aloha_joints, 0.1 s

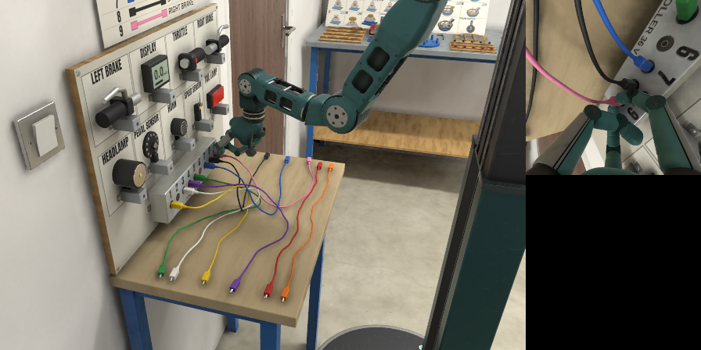R joints 19 20 80 0 -100 -19, 568 -137 898, 65 0 -76, 76 0 65, 20, tips 0 28 103, 12 7 149, -12 7 150. Torso joints 778. Base. Camera 116 970 1511, 25 -83 -50, -96 -29 0
[0.333, 0.357, 1.400, -0.003, -1.746, -0.333, 0.14, 0.000, 0.028, 0.103, 0.012, 0.007, 0.149, -0.012, 0.007, 0.150, 0.778, 0.000, 0.000, 0.000]

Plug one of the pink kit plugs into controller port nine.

[0.329, 0.372, 1.373, -0.001, -1.729, -0.330, 0.04, 0.000, 0.028, 0.104, -0.001, -0.001, 0.142, 0.001, -0.001, 0.143, 0.778, 0.000, 0.000, 0.000]
